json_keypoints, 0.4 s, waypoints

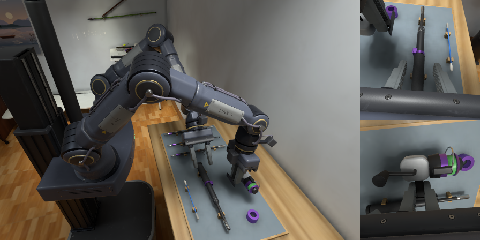R 548 -288 83, -8 -12 -99, 16 -98 10, 13. L 452 -209 76, 12 -75 -65, -99 -16 0, 46. Base. Camera 303 -698 636, 10 80 -59, 99 -11 1
{"right": {"points": [557.4, -273.9, 201.6, 544.9, -271.8, 81.2, 550.2, -304.2, 84.6]}, "left": {"points": [438.0, -118.3, 154.2, 419.5, -213.7, 76.3, 485.1, -203.4, 76.4]}, "base": [0.0, 0.0, 0.000]}

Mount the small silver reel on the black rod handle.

{"right": {"points": [557.3, -273.7, 202.0, 546.0, -278.0, 82.1, 549.3, -297.9, 84.3]}, "left": {"points": [441.0, -140.3, 151.1, 422.7, -236.0, 73.5, 488.9, -225.4, 73.7]}, "base": [0.0, -0.1, 0.000]}
